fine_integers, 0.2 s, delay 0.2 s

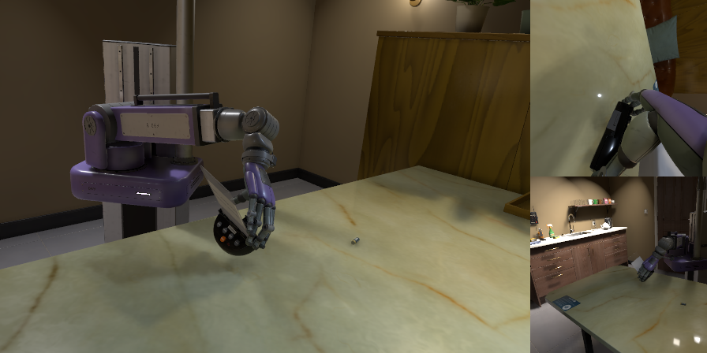R 401 420 73, 21 -51 -84, 70 68 -24, 93, tips 17 -20 117, 22 113 113, 4 112 118, -13 108 118, -28 104 97. Camera 1174 510 443, -95 -6 -31, -8 99 7
40057,42014,7344,9660,25061,-5799,9310,1677,-2019,11743,2207,11291,11343,409,11216,11848,-1302,10778,11819,-2802,10392,9686

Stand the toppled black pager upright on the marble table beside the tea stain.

37581,42745,4693,10802,20763,-5992,9310,1362,286,12245,2102,8833,11958,368,10003,12048,-1124,10270,11987,-2837,10420,9651
